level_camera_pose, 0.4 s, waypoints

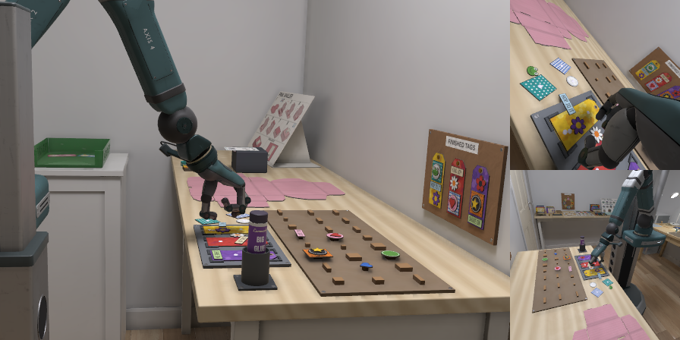R -52 313 1171, 1 100 0, 87 -1 49, 20, tips 16 23 107, 17 71 107, 6 43 75. Base. Camera 343, 1 17 99, 100 -4 0
R487578543501600500587499549020t500500500i500500500m500500500 B500500500

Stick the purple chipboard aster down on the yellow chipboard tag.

Ri500499501m499500500 B524500500
